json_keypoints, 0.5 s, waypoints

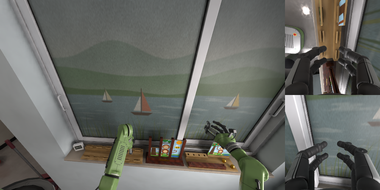R 701 -275 1265, 94 33 0, 33 -94 0, 25, tips 19 -21 146, 18 20 146, -18 20 146, -18 -20 147. L 542 250 1037, 24 4 -97, 95 20 24, 31, tips 19 24 147, 18 -23 147, -18 -24 147, -18 24 146. Base. Camera 121 25 1725, 86 25 -45, 28 -96 0
{"right": {"points": [587.8, -314.8, 1264.8, 693.7, -254.2, 1264.6, 708.4, -296.4, 1264.6], "thumb": [18.6, -20.6, 146.1], "index": [18.4, 20.1, 146.1], "middle": [-18.4, 19.9, 146.2], "ring": [-18.4, -20.2, 146.5]}, "left": {"points": [513.7, 244.3, 1153.7, 566.3, 254.6, 1043.3, 517.9, 244.5, 1031.1], "thumb": [18.6, 23.6, 146.6], "index": [18.4, -23.3, 147.1], "middle": [-18.4, -23.6, 146.7], "ring": [-18.4, 24.0, 146.5]}, "base": [0.0, 0.0, 0.000]}

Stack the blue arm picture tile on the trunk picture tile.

{"right": {"points": [588.0, -313.6, 1264.7, 694.0, -253.0, 1264.7, 708.7, -295.1, 1264.8], "thumb": [18.6, -20.7, 146.1], "index": [18.4, 20.2, 146.1], "middle": [-18.4, 20.0, 146.2], "ring": [-18.4, -20.3, 146.5]}, "left": {"points": [562.2, 372.4, 1130.6, 592.1, 378.4, 1011.7, 541.7, 367.9, 1009.6], "thumb": [18.6, 24.0, 146.3], "index": [18.4, -23.4, 147.0], "middle": [-18.4, -23.1, 146.6], "ring": [-18.4, 23.7, 146.4]}, "base": [-0.1, 0.0, 0.000]}
